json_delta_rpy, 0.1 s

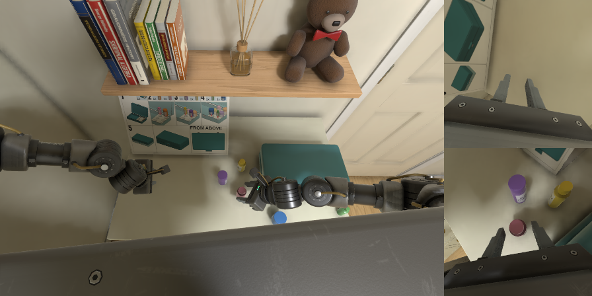R 351 -112 863, 34 46 -82, 81 -59 0, 56. L 436 221 886, 37 -4 -93, -93 7 -37, 32. Base. Head -6 60. Camera 117 -6 1619, 49 -5 -87, -10 -99 0

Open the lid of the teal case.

{"right": {"position": {"x": -5.1, "y": -9.5, "z": 16.4}, "rotation": {"roll": -0.3, "pitch": -0.2, "yaw": -1.2}}}
